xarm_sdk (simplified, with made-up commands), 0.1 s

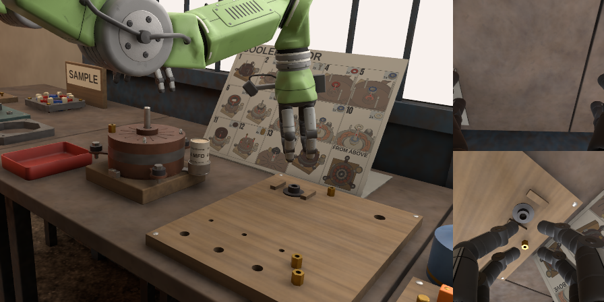R 575 -169 82, 13 -9 -99, 58 82 0, 21, tips 18 -19 147, 18 19 146, -18 19 146, -18 -19 147. L 483 328 125, 0 0 -100, -31 95 0, 126, tips 19 86 139, 18 -86 139, -18 -86 139, -18 87 139. Base. Camera 40 -710 307, 54 78 -30, 83 -55 6
right.set_servo_cartesian([574.9, -168.9, 81.7, 179.9, 9.3, 144.6])
right.set_gripper_position(145)
right.move_thumb(18.2, -18.8, 146.9)
right.move_index(18.4, 18.6, 146.2)
right.move_middle(-18.4, 18.9, 146.4)
right.move_ring(-18.4, -19.1, 146.6)
left.set_servo_cartesian([483.0, 328.0, 125.5, 179.9, 0.0, -161.8])
left.set_gripper_position(850)
left.move_thumb(18.8, 86.1, 139.2)
left.move_index(18.4, -86.1, 139.1)
left.move_middle(-18.4, -86.1, 139.2)
left.move_ring(-18.4, 87.1, 138.9)
base.move(0.0, 0.0, 0.0)

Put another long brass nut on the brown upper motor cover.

right.set_servo_cartesian([619.4, -206.2, 64.8, 179.7, 10.2, 150.1])
right.set_gripper_position(143)
right.move_index(18.4, 18.5, 146.1)
right.move_middle(-18.4, 18.1, 146.5)
left.set_servo_cartesian([483.0, 328.0, 125.4, 179.9, 0.0, -161.8])
left.move_thumb(18.8, 86.7, 138.9)
left.move_index(18.4, -86.7, 139.3)
left.move_middle(-18.4, -85.4, 139.7)
left.move_ring(-18.4, 86.5, 139.1)
base.move(0.0, -0.1, 0.0)
